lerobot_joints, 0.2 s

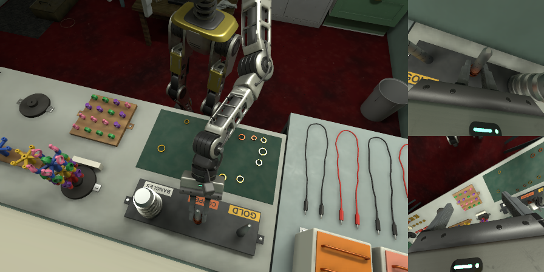R joints 128 4 -96 73 -53 98 -111, 402 35 401, 0 0 -100, 0 100 0, 110. L joints 55 30 -36 47 24 -50 -149, 702 416 80, 66 25 -70, 36 -93 0, 24. Torso joints 466. Base. Camera 799 484 759, -42 -24 -88, -51 86 1
{"right_j1.pos": 127.9, "right_j2.pos": 4.3, "right_j3.pos": -96.4, "right_j4.pos": 73.2, "right_j5.pos": -52.9, "right_j6.pos": 97.9, "right_j7.pos": -110.7, "right_grip.pos": 100, "left_j1.pos": 54.9, "left_j2.pos": 29.5, "left_j3.pos": -36.3, "left_j4.pos": 46.6, "left_j5.pos": 24.2, "left_j6.pos": -49.9, "left_j7.pos": -149.1, "left_grip.pos": 22, "t1.pos": 466.0, "forward.pos": 0.0, "left.pos": 0.0, "turn_left.pos": 0.0}

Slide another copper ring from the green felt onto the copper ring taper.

{"right_j1.pos": 127.9, "right_j2.pos": 4.3, "right_j3.pos": -96.4, "right_j4.pos": 73.2, "right_j5.pos": -52.9, "right_j6.pos": 97.9, "right_j7.pos": -110.7, "right_grip.pos": 100, "left_j1.pos": 55.2, "left_j2.pos": 29.4, "left_j3.pos": -36.3, "left_j4.pos": 46.2, "left_j5.pos": 24.6, "left_j6.pos": -50.3, "left_j7.pos": -149.5, "left_grip.pos": 35, "t1.pos": 466.0, "forward.pos": 0.1, "left.pos": 0.0, "turn_left.pos": 0.0}
